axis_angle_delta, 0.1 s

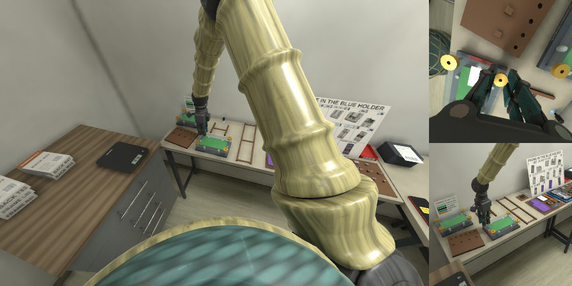R 790 -177 70, -1 -1 -100, 84 -54 0, 24. Base. Head -19 46. Camera 126 -27 663, 66 -23 -72, -33 -95 0

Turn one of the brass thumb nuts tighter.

position: -0.1 0.2 0.0; rotation: 0.09 -0.02 -1.00 3.9; gripper: 1.8
base: 0.0 0.0 0.0
head: 0.1 0.0
